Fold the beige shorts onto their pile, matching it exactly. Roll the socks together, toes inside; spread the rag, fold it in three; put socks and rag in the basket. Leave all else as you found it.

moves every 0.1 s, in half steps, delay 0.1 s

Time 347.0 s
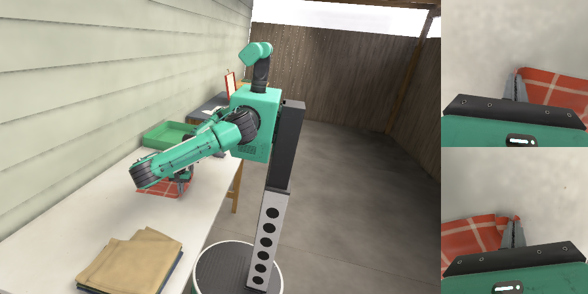C523 R473701604512599499598488486003e513629684 L465701547513599498402513514003e445622461

R482480501496500478500 L484480501498500480500
R480482502498500478500 L480482502496500478500
R476484504498500476500 L476484502496500476500
R474488504496500476500 L476488504496500476500
R472490502496500476500 L474490504496500474500
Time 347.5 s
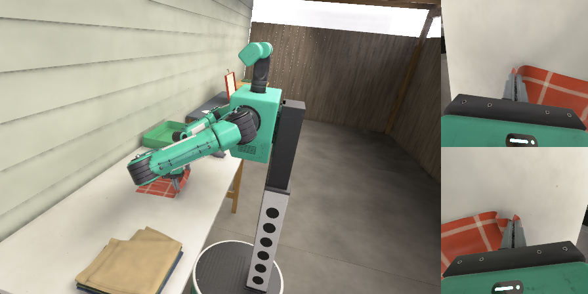C523 R467696605532595496594467487002e506628680 L460696548532595495406533513003e443620462

R474496502496500476500 L474496504496500474500
R474500504498500474500 L474500502496500476500
R474504504498500476500 L476504502498500476500
R474506504496500478500 L476508504498500478500
R476510504496500480500 L476512504496500478500e497510534
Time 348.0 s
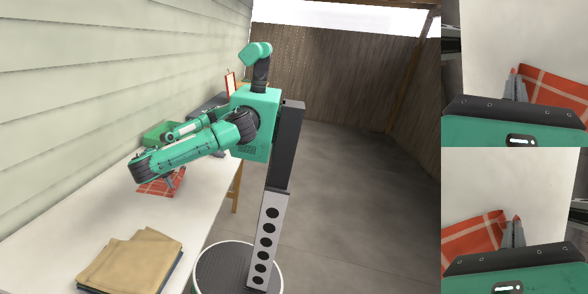C523 R460696606552585493584447488002e498629671 L452696549553585492416553512003e443622468

R478512502498500480500 L478514504496500480500e497510538
R480514502499500482500 L480514502497500482500
R482516501499500484500 L482516501497500484500
R484516503499500486500 L484516501497500486500
R486516503499500488500 L486516501499500488500
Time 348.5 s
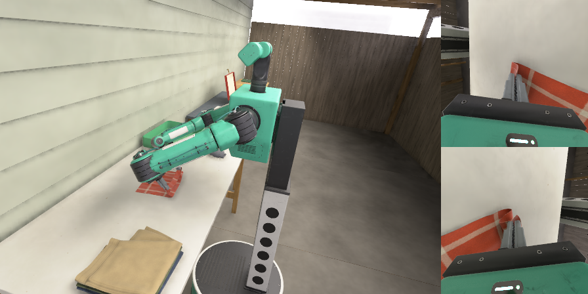C523 R454700607566574491574433489002e491631661 L447700550567574490427567510003e443625476

R486516501499500490500 L488516501499500492500
R488516501499500492500 L490514501499500492500
R490514501500500494500 L492514501498500494500
R492512503500500496500 L492512501500500496500
R494510502 L492512501500500496500
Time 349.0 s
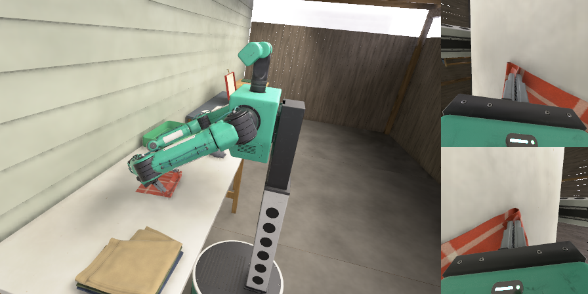C523 R450705607572568490568427490002e488633654 L443704550572568489432573509003e444628482

R494508500500500498500 L494510502
R498506500
hold
hold
hold
